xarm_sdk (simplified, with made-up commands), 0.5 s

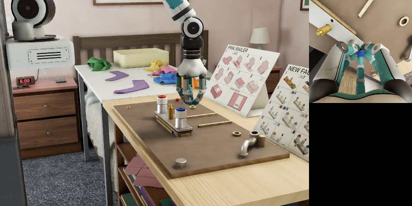R 551 -176 141, 0 0 -100, -28 -96 0, 16, tips 0 -16 147, 15 -4 148, 9 13 147, -9 12 147, -14 -5 148. Base. Camera 5 -1262 457, 34 90 -26, 93 -36 -2
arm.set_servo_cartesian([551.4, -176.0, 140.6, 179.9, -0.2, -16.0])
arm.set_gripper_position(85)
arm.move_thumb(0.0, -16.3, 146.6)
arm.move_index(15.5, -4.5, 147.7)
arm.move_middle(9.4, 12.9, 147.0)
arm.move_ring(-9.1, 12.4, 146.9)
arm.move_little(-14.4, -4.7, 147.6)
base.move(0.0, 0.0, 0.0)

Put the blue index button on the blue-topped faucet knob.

arm.set_servo_cartesian([511.6, -171.1, 136.1, 179.9, -0.1, -15.5])
arm.set_gripper_position(4)
arm.move_thumb(0.0, -12.2, 144.5)
arm.move_index(7.5, -3.5, 143.7)
arm.move_middle(6.8, 8.8, 144.5)
arm.move_ring(-7.1, 8.4, 144.9)
arm.move_little(-7.1, -2.8, 144.2)
